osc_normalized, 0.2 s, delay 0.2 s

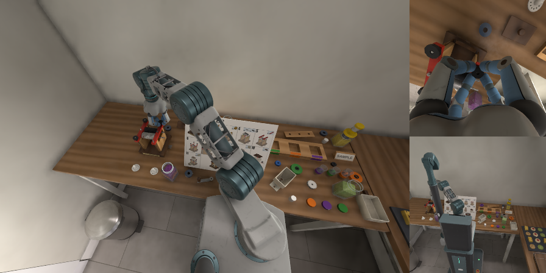R 485 503 160, 0 2 -100, -30 -96 -2, 18, tips 0 -18 156, 18 0 157, 0 19 157, -19 0 157. Base. Head 10 55. Camera 11 176 766, 56 10 -82, 17 -98 0

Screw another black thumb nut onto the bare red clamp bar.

[0.007, 0.000, 0.000, -0.005, -0.008, 0.348, 0.71, 0.000, -0.041, 0.010, 0.053, 0.006, 0.014, 0.000, 0.058, 0.014, -0.046, 0.006, 0.008, 0.000, 0.000, 0.000, 0.000, 0.000]
